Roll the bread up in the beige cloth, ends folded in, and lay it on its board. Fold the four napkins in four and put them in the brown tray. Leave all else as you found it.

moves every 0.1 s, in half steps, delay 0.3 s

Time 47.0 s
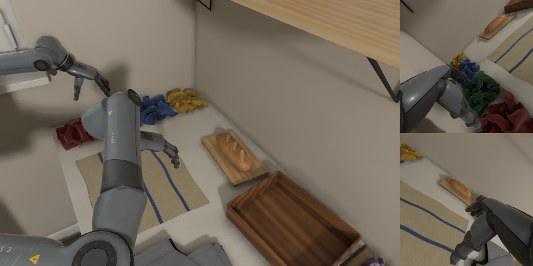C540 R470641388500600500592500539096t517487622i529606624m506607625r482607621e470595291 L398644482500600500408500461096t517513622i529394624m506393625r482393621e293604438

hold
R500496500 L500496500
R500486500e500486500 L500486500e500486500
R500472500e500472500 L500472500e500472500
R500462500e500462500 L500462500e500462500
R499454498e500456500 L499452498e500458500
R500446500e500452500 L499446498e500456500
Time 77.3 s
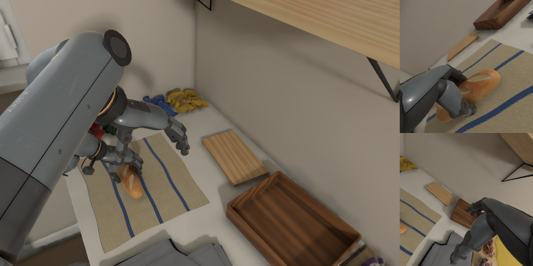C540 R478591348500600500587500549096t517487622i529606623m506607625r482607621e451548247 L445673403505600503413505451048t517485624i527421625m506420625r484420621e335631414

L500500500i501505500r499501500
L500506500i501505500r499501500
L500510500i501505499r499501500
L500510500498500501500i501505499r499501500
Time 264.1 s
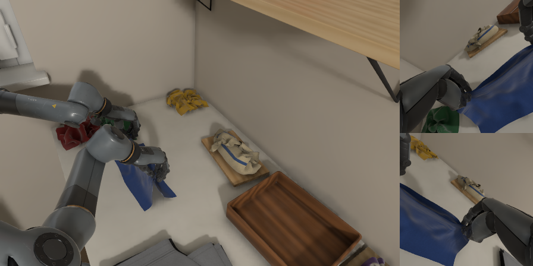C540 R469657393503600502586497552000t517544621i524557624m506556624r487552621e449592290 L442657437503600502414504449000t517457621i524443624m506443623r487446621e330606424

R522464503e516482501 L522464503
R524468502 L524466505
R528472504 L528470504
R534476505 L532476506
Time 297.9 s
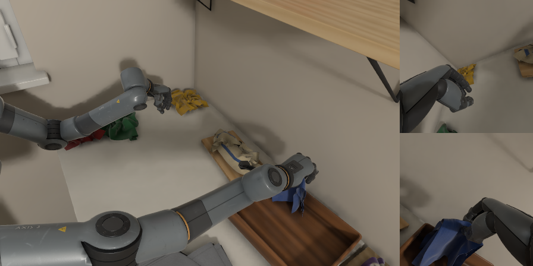C540 R576649384540587529570450551000t517542621i524557624m506558624r487553621e468606305 L470652473507599512452514414011t517467624i525440625m506440625r486439621e378654430

R479510486494500509500
R479512486494500509500
R479512486494500509500
R480512487494500509500
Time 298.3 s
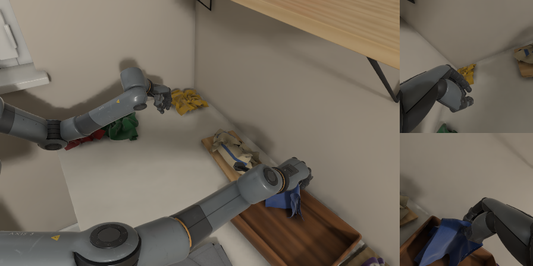C540 R571651381535590525573457553000t517542621i524557624m506558624r487553621e470601298 L470652473507599512452514414011t517467624i525440625m506440625r486439621e378654430

R480514487493500508500
R480516487493500508500
R482518486494500509500
R483516488496500508500
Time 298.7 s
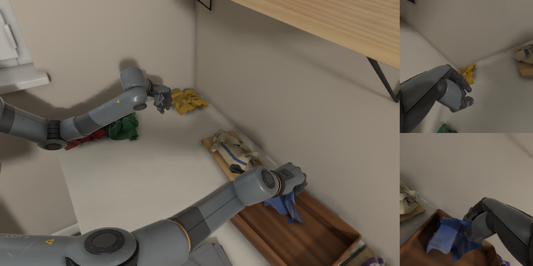C540 R566654377529593521576464554000t517542621i524557624m506558624r487553621e470597293 L470652472507599512452514414011t517467624i525440625m506440625r486439621e378654430

R490508493
R496502498498500501500
R498500501
hold
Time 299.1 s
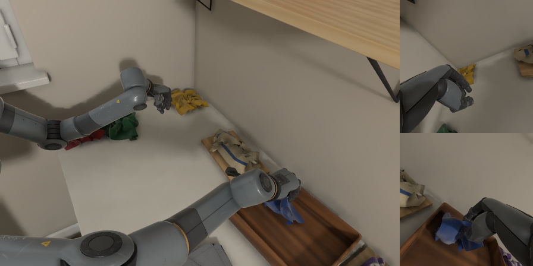C540 R562657374523596517578471556000t517542621i524557624m506558624r487553621e470595291 L470652472507599512452514414011t517467624i525440625m506440625r486439621e378654430

hold
R500496500
R501482502498500501500
R502466503498500504500
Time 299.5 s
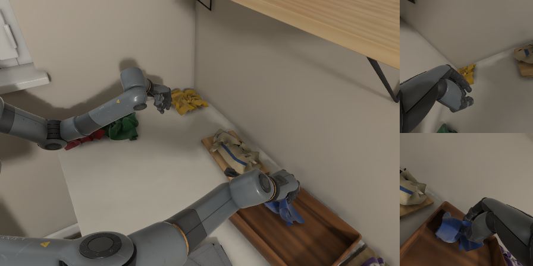C540 R561658374523596516578472556000t517542621i524557624m506558624r487553621e470595290 L470652473507599512452514414011t517467624i525440625m506440625r486439621e378654430

R504458505498498504500
R504458505498498504500
R505458504495500504500
R505458504495500504500e498468517
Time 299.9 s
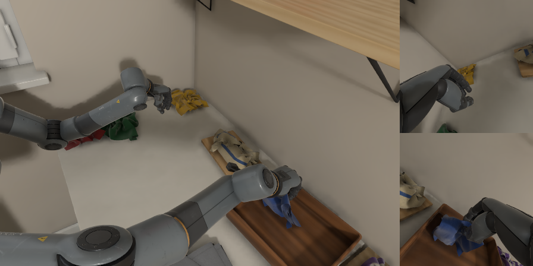C540 R562653374521597516578474556000t517542621i524557624m506558624r487553621e470592291 L470652472507599512452514414011t517467624i525440625m506440625r486439621e378654430

R501460502496500505500
R496462498
R490466493496500505500
R484470489495500506500
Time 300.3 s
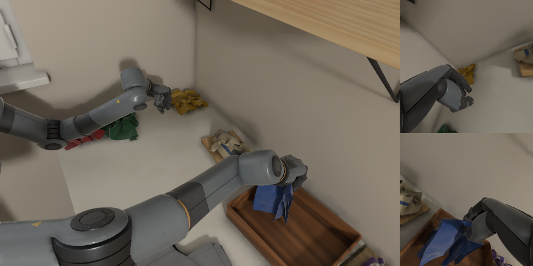C540 R563643375518598513579478558000t517542621i524557624m506558624r487553621e470584295 L470652473507599512452514414011t517467624i525440625m506440625r486439621e378654430

R479474486495500506500
R474476482496500505500
R473476481496500505500
R473476481495500506500
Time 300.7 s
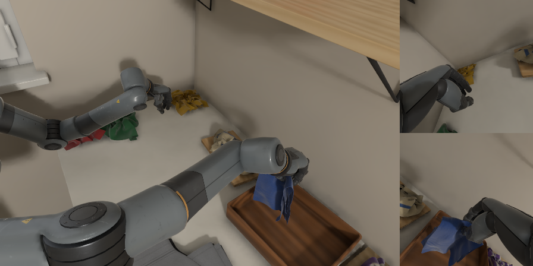C540 R560637373514598510579482558000t517542621i524557624m506558624r487553621e469580293 L470652472507599512452514414011t517467624i525440625m506440625r486439621e378654430

R471480479495500506500
R471484479496500505500
R470492477498500504500
R467496477e487478467
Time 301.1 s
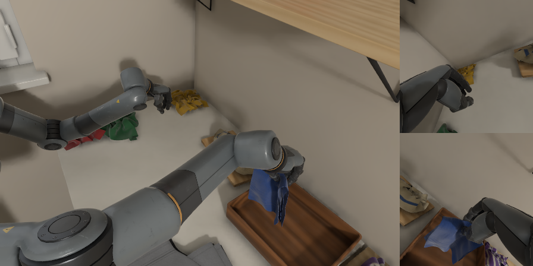C540 R554632369510599507580488559000t517542621i524557624m506558624r487553621e468576287 L470652472507599512452514414011t517467624i525440625m506440625r486439621e378654430

R467498477500500503500e487482467
R467498477e488490464
R466502475498500501500e488492464
R466502475498500501500
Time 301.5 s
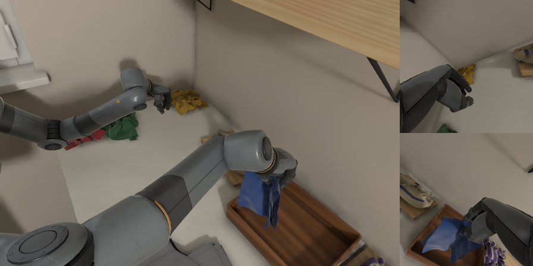C540 R547631364508599506580490559000t517542621i524557624m506558624r487553621e466572279 L470652472507599512452514414011t517467624i525440625m506440625r486439621e378654430

R467500477
R467500477500500503500
R467504477
R470506477497500502500
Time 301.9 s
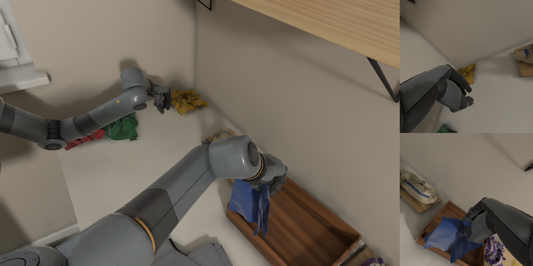C540 R540631359508600505581491559000t517542621i524557624m506558624r487553621e463570271 L470652472507599512452514414011t517467624i525440625m506440625r486439621e378654430

R475512481
R481516485
R486526491
R491532494
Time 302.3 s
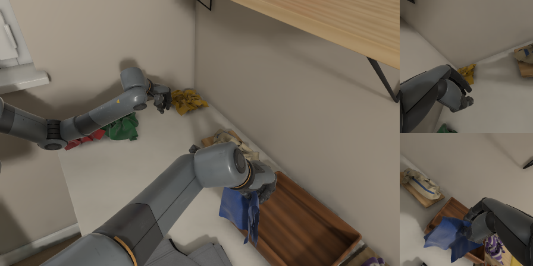C540 R534632354506600504581493559000t517542621i524557624m506558624r487553621e460569264 L470652472507599512452514414011t517467624i525440625m506440625r486439621e378654430

R499534498
R505532504502500499500
R512526509503500498500e508508511
R520518513504500495500
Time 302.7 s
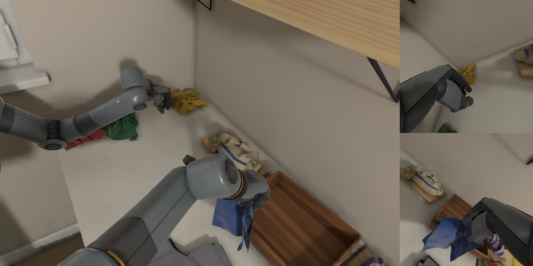C540 R531638352506600504581493559000t517542621i524557624m506558624r487553621e459571261 L470652472507599512452514414011t517467624i525440625m506440625r486439621e378654430

R525512519
R530510523
R531508524
R531508524
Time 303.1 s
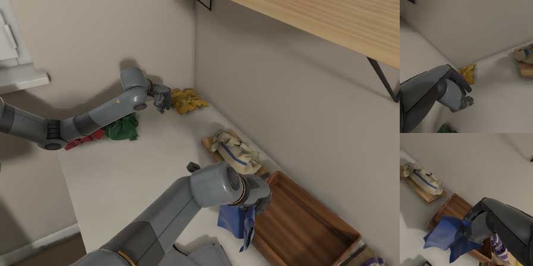C540 R534643354508600506580490559000t517542621i524557624m506558624r487553621e461573264 L470652472507599512452514414011t517467624i525440625m506440625r486439621e378654430

R533506523
R531504521
R518502514
hold
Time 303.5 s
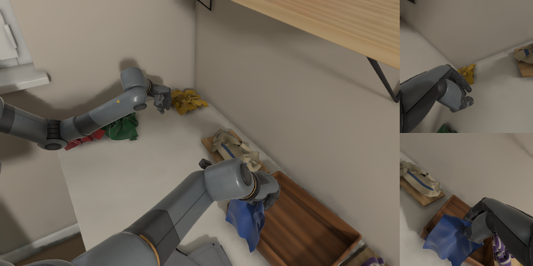C540 R541645359508600506580490559000t517542621i524557624m506558624r487553621e464575271 L470652473507599512452514414011t517467624i525440625m506440625r486439621e378654430

hold
hold
hold
hold
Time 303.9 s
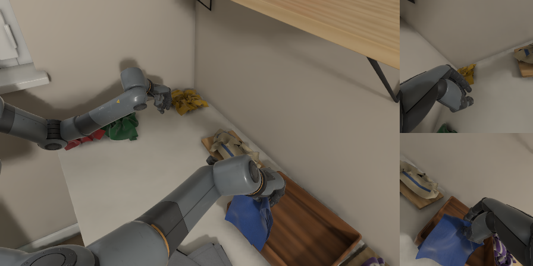C540 R544645362508599506580490559000t517542621i524557624m506558624r487553621e466577276 L470652473507599512452514414011t517467624i525440625m506440625r486439621e378654430

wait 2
R509506506503500498500
R518514511505500496500
R522518516504500495500
R521514517504500495500e508510524
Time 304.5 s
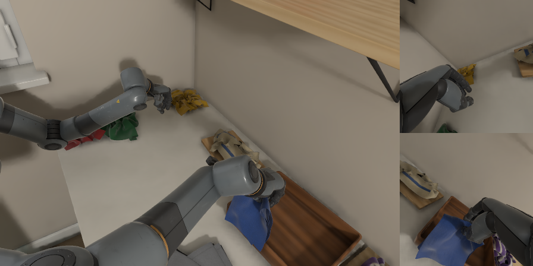C540 R544645362509599506580489558000t517542621i524557624m506558624r487553621e466577275 L470652472507599512452514414011t517467624i525440625m506440625r486439621e378654430

R521514514504500495500
R519514515504500495500
R521516514504500495500
R521516514505500494500
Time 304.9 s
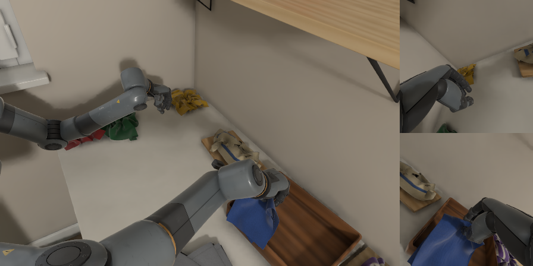C540 R549649365512599509580485558000t517542621i524557624m506558624r487553621e468580279 L470652472507599512452514414011t517467624i525440625m506440625r486439621e378654430

R520518513505500494500
R518520511504500495500
R518520514504500495500
R518520514504500495500
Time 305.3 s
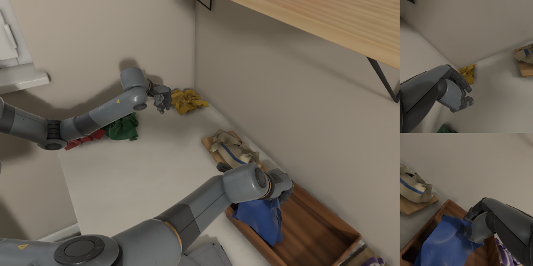C540 R554653369516598512579480558000t517542621i524557624m506558624r487553621e469584283 L470652473507599512452514414011t517467624i525440625m506440625r486439621e378654430

R517520512504500495500
R517520512504500495500
R518522511505500494500
R517524512505500494500
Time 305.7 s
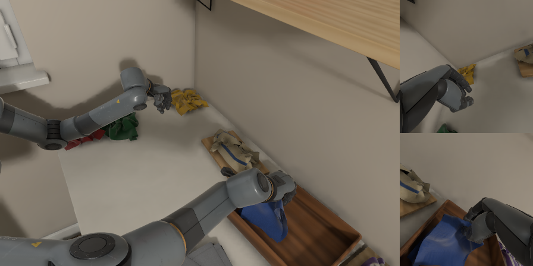C540 R558657372519597515578476557000t517542621i524557624m506558624r487553621e470590287 L470652473507599512452514414011t517467624i525440625m506440625r486439621e378654430

R516524511504500495500
R516522511502500496500
R513524510502500496500
R513524510502500496500
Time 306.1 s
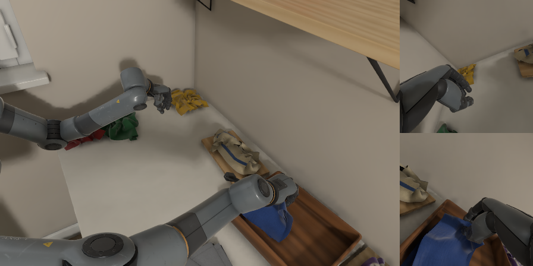C540 R562663375524596518577470556000t517542621i524557624m506558624r487553621e470598292 L470652472507599512452514414011t517467624i525440625m506440625r486439621e378654430

R514526509502500496500
R514526509504500495500
R512528509
R512528509
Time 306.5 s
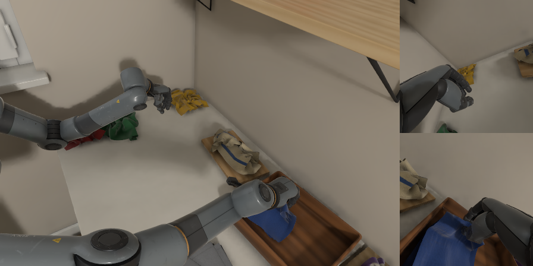C540 R565667377526595519576468556000t517542621i524557624m506558624r487553621e469603296 L470652472507599512452514414011t517467624i525440625m506440625r486439621e378654430

R510528507
R509524508
R506512505
hold
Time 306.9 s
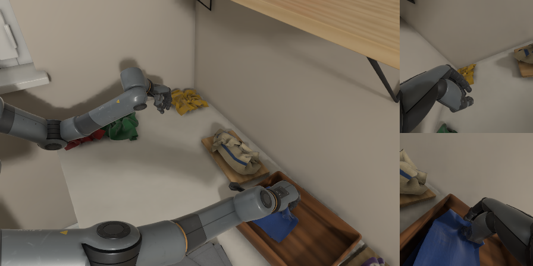C540 R568673379527594520576466556000t517542621i524557624m506558624r487553621e468609304 L470652472507599512452514414011t517467624i525440625m506440625r486439621e378654430

hold
hold
R500502500
Rt501511496i499491497r500501500
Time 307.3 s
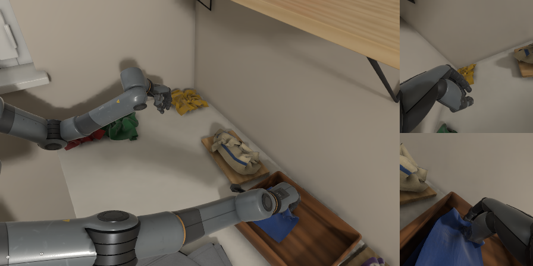C540 R569676380527594520576466556000t517542621i524557624m506558624r487553621e466610310 L470652473507599512452514414011t517467624i525440625m506440625r486439621e378654430

R501500502t500502499i500496499m500499500r500504500
R502498503502502499500t500491501i500504500m500505500r499508500
R504496505503502498500t499484502i501510500m500509500r499512500
R504496502502502496500t499487503i501507501m500506501r499507500
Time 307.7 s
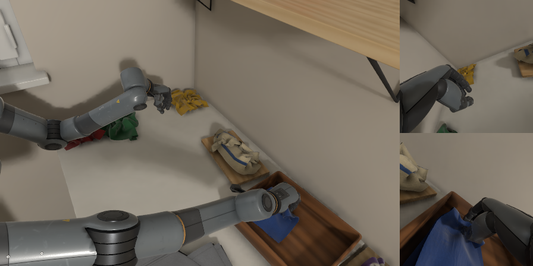C540 R569676380527594520576466556000t517542621i524557624m506558624r487554621e466610311 L470652473507599512452514414011t517467624i525440625m506440625r486439621e378654430

R504494499502500496500t500489502i501509501m500508501r499509500
R504494499t500495500i500504500m500504500r500505500
R504490502502500499500t500492500i501508500m500508500r499509500
R504488505t500498500i500501500m500501500r500502500
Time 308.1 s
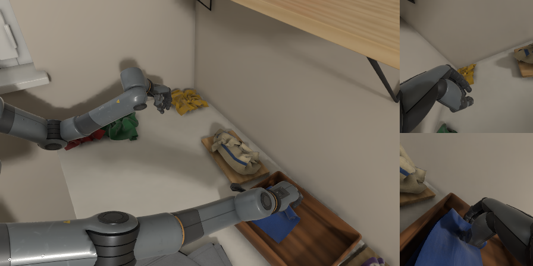C540 R570675381530593521576464554020t516528624i525565625m506565625r486564621e465612311 L470652473507599512452514414011t517467624i525440625m506440625r486439621e378654430

R504486502t500494500i501505500m500506500r499506500
R504482505t500494500i501506500m500506500r499506500
R505478504
R504474505
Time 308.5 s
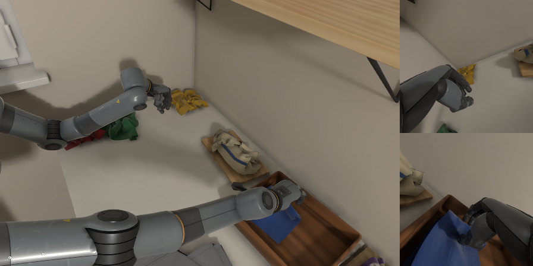C540 R571673381530593522575463554032t517522624i526571625m506571625r485572621e465612312 L470652473507599512452514414011t517467624i525440625m506440625r486439621e378654430

R501466502
R498458497498500501500
R491452492498498504500e516444465
R480446487496498508500
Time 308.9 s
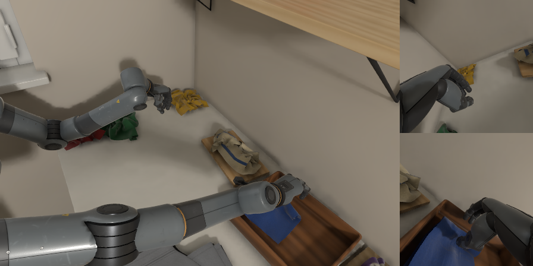C540 R572667382530593522575463554044t517516624i526577625m506577625r485578621e467607311 L470652473507599512452514414011t517467624i525440625m506440625r486439621e378654430

R470444480491500512500
R461446475489502516500
R457450470488500517500
R463464475490500513500
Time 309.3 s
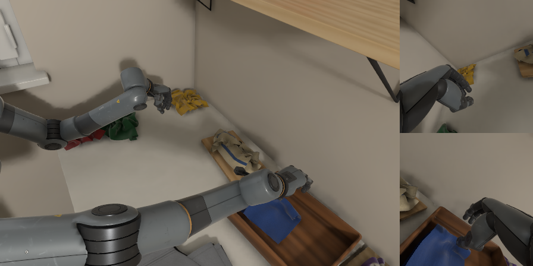C540 R569658380527594520576467556045t517516624i526577625m506577625r485578621e469597305 L470652473507599512452514414011t517467624i525440625m506440625r486439621e378654430

R480482487
R495498496500500503500
hold
hold
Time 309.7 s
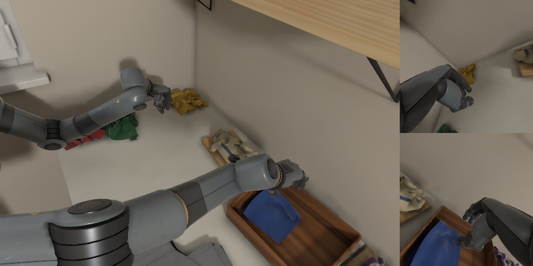C540 R561649374518598512579478557045t517516624i526577625m506577625r485578621e470582296 L470652472507599512452514414011t517467624i525440625m506440625r486439621e378654430

R498498501
hold
R500488500e499486506 L500490500e500492500
R500474500e499470506 L500474500e500474500
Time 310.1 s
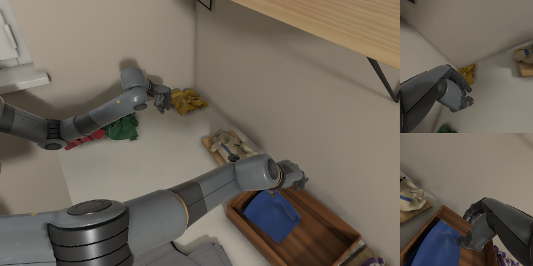C540 R561649374517598512580479557045t517516624i526577625m506577625r485578621e470581295 L470652472507599512452514414011t517467624i525440625m506440625r486439621e378654430

R500458500e500458503 L500456500e500460500
R499450498e500454500 L499448498e501454502
R500446500e500454500 L499448498e502454503
R500454500e500456500 L500456500e500458500
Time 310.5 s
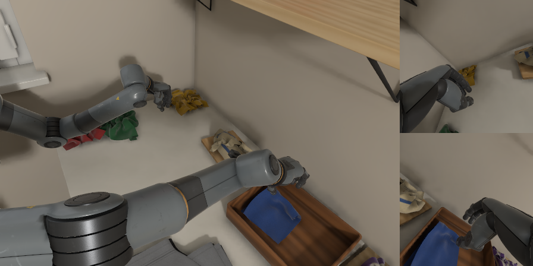C540 R561645374517598512579479557045t517516624i526577625m506577625r485578621e469578295 L470648473507599512452514414011t517467624i525440625m506440625r486439621e379651430

R500464500e501462502 L500466503e496462498
R500480500e501472502 L498480501e493470498
hold
hold
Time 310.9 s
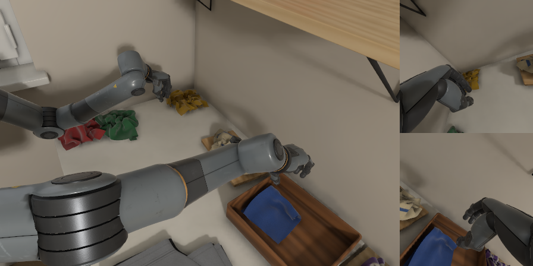C540 R561633374517598512580479557045t517516624i526577625m506577625r485578621e469566295 L470637473507599512452514414011t517467624i525440625m506440625r486439621e379639431

hold
hold
hold
R475492487500498500500t500501500i500499500m500499500r500499500 L507510515500504500500
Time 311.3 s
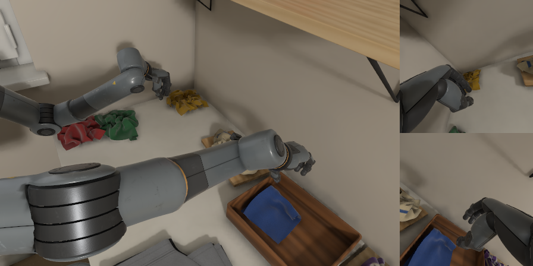C540 R561633374517598512579479557045t517516624i526577625m506577625r485578621e469564296 L470636473507599512452514414011t517467624i525440625m506440625r486439621e378637430

R449490476t500503500i500497500m500497500r500497500 L513522530498506501500
R440488471500498500500t500506499i500498500m500499500 L515526536496506501500
R438488472t500503500i500498500m500498500 L514526535496506501500
R439490473t500503500i500498500r500498500 L514528535498506501500
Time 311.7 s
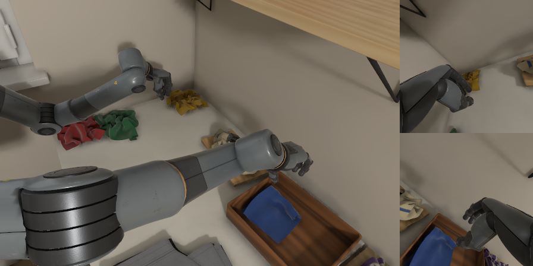C540 R557632372517598512579479557044t517517624i526577625m506577625r485577621e469563293 L471638475506599512450513414011t517467624i525440625m506440625r486439621e378637431

R439492473498498501500t501507499i500496499m500497499r500497500 L515530536498506501500
R441492472498496501500t500501500i500499500m500499500 L516528538498506501500
R441492472t500506499i500497500m500498500r500497500e478486449 L514528537498506501500
R440490471t500499500i500499500e475484451 L512528536497506500500
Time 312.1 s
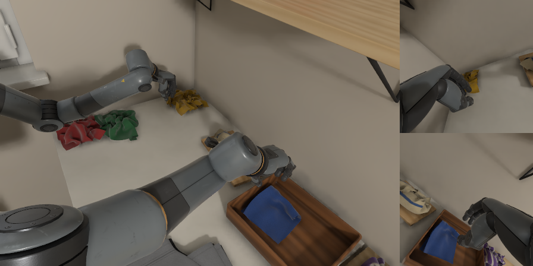C540 R544629366517598513579479558036t517521624i526574625m506575625r485574621e467560277 L474644482505599509446510417011t517467624i525440625m506440625r486439621e379635433

R438490472500496503500t500501500m500499500r500496500e474486452 L515526536497506500500
R441490472500494503500t501507498i500496499m500498499e473486455 L515526536498506501500
R443492471498494501500t500502500i500497500m500495500r500496500 L514528535497506502500
R443494471498494501500i500497501 L515530533498506501500
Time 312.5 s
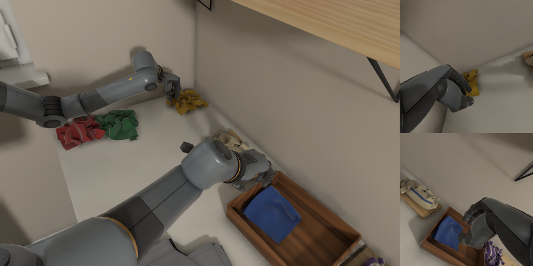C540 R530627359517598513577479560030t517525623i526571624m506572624r485570621e460556263 L478651492505600506441508419011t517467624i525440625m506440625r486439621e382632436

R441492472498494504500t499500502i500498501m500496501r500497500 L514532532498506501500
R440492471498494504500i500496500m500496500 L513534530498506501500
R440492471498494501500t500503499i500497499m500498499r500496500 L511534532500506500500
R443492471498494501500t501511497i499493498m500496499 L510534530500506500500
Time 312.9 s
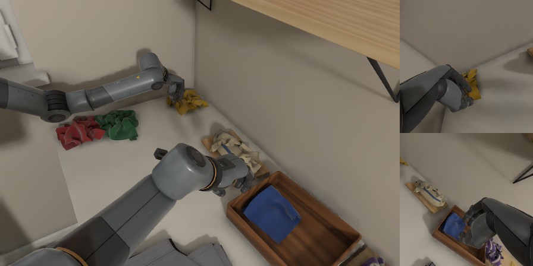C540 R519625353516598513575480563024t517527623i525568625m506568624r486567621e455555255 L481657498503600504438505422011t517467624i525440625m506440625r486439621e384629438

R443492471498492504500t500504500i500496500m500496500r500496500 L512534529498504501500
R443492471498492504500i500498501 L512536529498504501500
R448492474i500499501m500497500 L511534527499504498500
R466496485498498501500t500504499i500498500m500499500 L506520518500504500500
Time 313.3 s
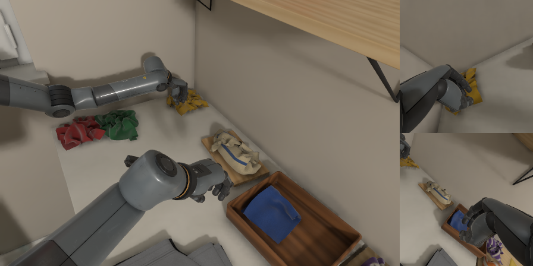C540 R505623347514598512572481567012t517534622i525562623m506564624r486563621e447554246 L483665505502600503434504425011t517467624i525440625m506440625r486439621e389625439

R486498495t500500499i500499500m500499500
R500500500t500499500
hold
hold
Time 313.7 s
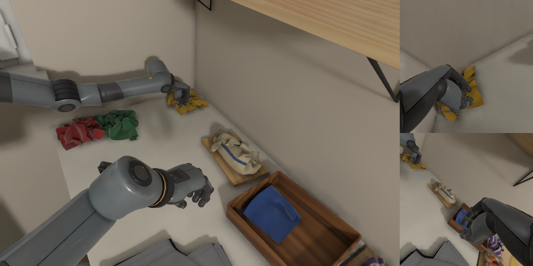C540 R496622342513598512570483569009t517535623i525560624m506561624r486561621e440554239 L485671509502600502432502427011t517467624i525440625m506440625r486439621e394620440

hold
L502514499
L503528498
L504534499
